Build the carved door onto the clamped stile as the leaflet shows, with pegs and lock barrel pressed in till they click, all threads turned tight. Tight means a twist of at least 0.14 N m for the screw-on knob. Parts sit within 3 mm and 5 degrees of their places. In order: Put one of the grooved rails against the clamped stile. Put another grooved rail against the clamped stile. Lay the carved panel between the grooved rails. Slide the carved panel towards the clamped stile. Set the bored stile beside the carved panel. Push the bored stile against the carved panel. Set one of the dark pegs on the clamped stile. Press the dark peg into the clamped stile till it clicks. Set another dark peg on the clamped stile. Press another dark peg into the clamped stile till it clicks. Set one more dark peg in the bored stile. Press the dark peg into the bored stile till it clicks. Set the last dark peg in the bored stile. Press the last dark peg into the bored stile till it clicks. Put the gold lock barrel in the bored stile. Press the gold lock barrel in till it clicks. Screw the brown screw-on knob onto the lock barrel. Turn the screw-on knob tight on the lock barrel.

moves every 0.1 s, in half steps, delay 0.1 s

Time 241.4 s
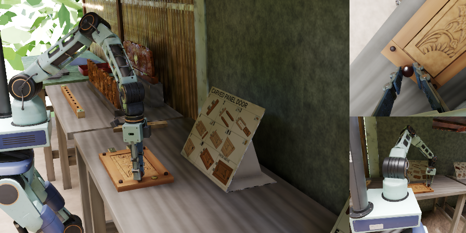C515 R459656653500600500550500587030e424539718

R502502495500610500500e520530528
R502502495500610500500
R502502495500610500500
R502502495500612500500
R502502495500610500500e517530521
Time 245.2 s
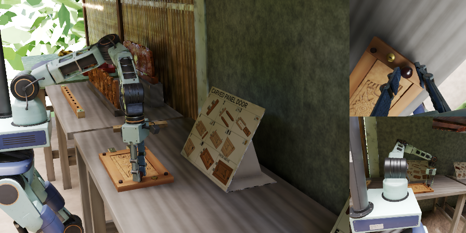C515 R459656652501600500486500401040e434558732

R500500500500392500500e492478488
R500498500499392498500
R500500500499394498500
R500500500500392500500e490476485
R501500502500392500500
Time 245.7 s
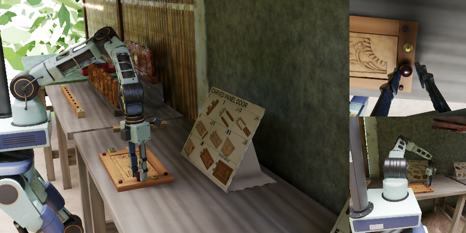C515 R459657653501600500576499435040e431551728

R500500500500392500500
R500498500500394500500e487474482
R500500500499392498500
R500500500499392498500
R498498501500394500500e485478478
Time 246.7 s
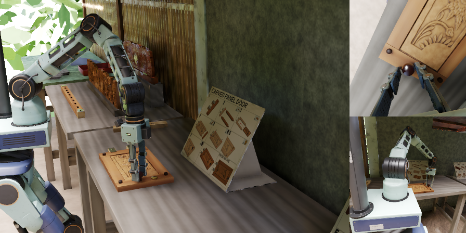C515 R459657653500600499514500599040e422538716

R500500500500394500500e482482473
R500500500500394500500
R500498500500418500500
R500498500500462500500
hold
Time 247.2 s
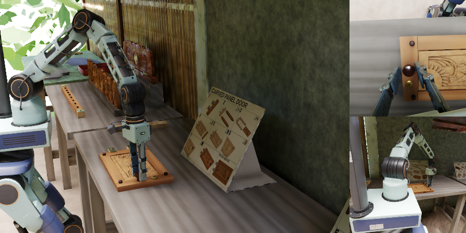C515 R459656652500600500441500581040e418534710

R501502502502500499500
R500500500502500499481
R499500498500500500500
R500500500
hold
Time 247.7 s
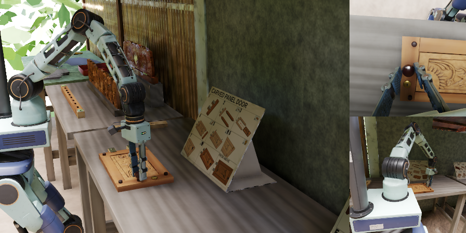C515 R459656653500600500440500580031e418534710

R503500496499508498500
R503500496500544500500e511510517
R503500496498584501500
R503500496498604501500
R503500496498608501500
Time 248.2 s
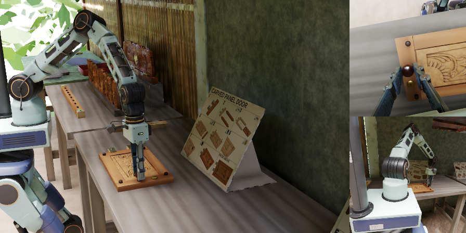C515 R459656653500600500487500599030e421536714

R502500495498610501500e522524531
R502502495498606501500
R502502495498606501500
R502502495498608501500e520528528
R502502495500606500500
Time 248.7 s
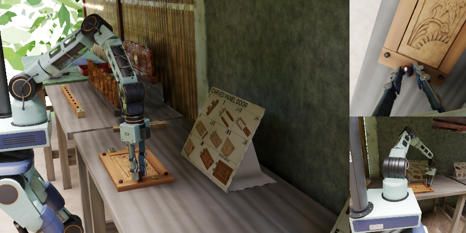C515 R459656653500600500570500572030e426542721

R502502495500606500500
R502502495500606500500e518532522
R501502493500608500500
R501502493498608501500
R501502493498610501500e514530520
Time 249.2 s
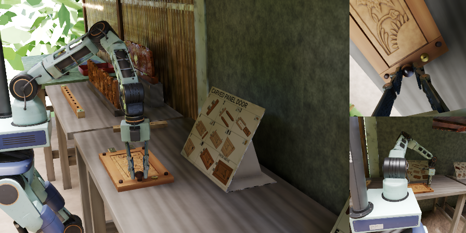C515 R459656653500600501596500472030e430549727

R501502493498608501500
R501502493498606501500
R501502493498608501500e512530516
R501502493498600501500
R501502493498562501500
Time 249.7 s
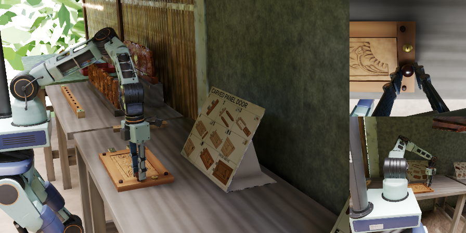C515 R459656653500600500538500407030e433556731

R501502493500524500500
hold
hold
R501502493497524499500e504512505
R501502493498548501500
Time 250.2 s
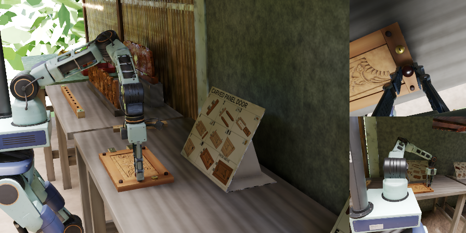C515 R459656653500600501518501402030e434558732

R501502493498556501500
R501502493500558500500
R501502493500558500500e505518506
R502502495498558501500
R502502495498558501500
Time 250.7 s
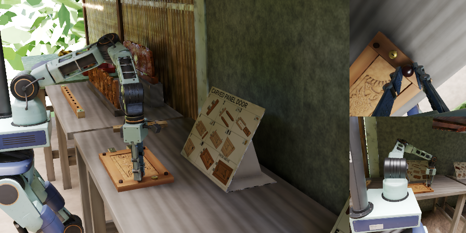C515 R459656653500600500463500407030e435561734

R501502493499554498500
R501502493499534498500
hold
hold
R502502495
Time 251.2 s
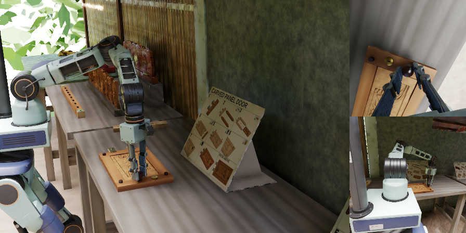C515 R459656653500600500441500419030e435562734

R503500496
R505500497
R506500499
R506500499
R506500499
hold
R504500498500502500500
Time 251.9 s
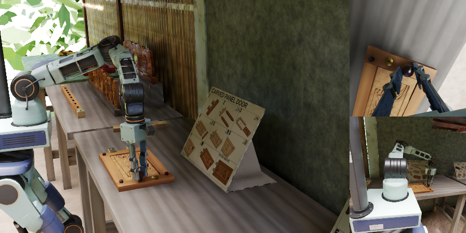C515 R460656654500600500441500419030e435562735

hold
hold
R504500500
hold
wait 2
R504500498500502500522
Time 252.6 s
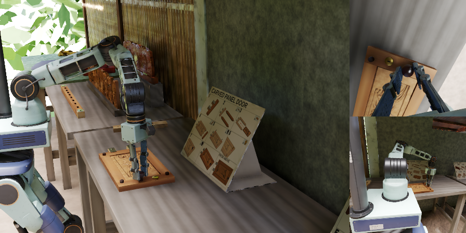C515 R460656654500600500441500419030e435562735

hold
hold
hold
hold
hold
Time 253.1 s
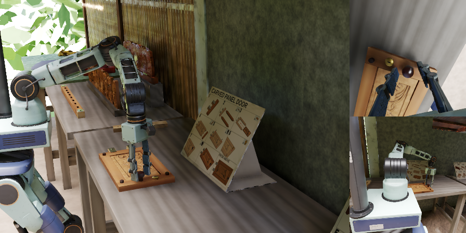C515 R460656653500600500440500420052e435563734

R500494500
R500486500e498496505
R500476500e498494505
R501462502e495484503
R495448498e490474503
R483438493e487468502
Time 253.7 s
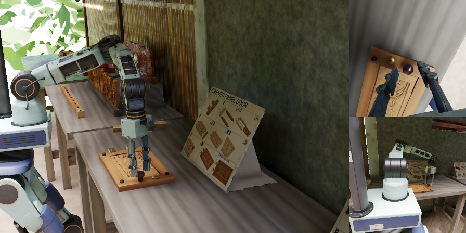C515 R460650654500600500440500420052e434559736

R468434489e484462499
R454430483e482458495
R453436481e483462493
R466454485e488474495
R480476492e494486496
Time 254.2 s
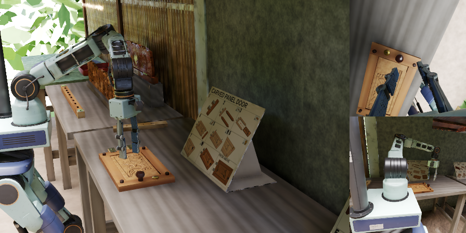C515 R450632650500600500440500420052e430549735

R492492497e498496496
R498500501500500500500
R500500500
hold
hold
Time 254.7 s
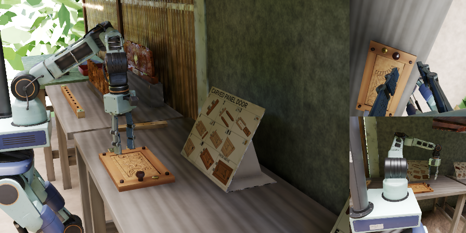C515 R448630650500600500440500420052e429548735

hold
hold
hold
hold
hold
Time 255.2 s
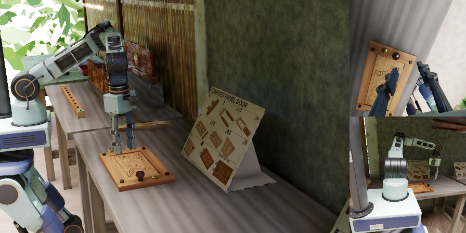C515 R448630649500600500440500420052e429548735

hold
hold
hold
hold
hold
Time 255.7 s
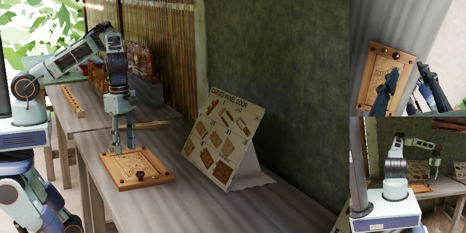C515 R448630649500600500440500420052e429548735

done
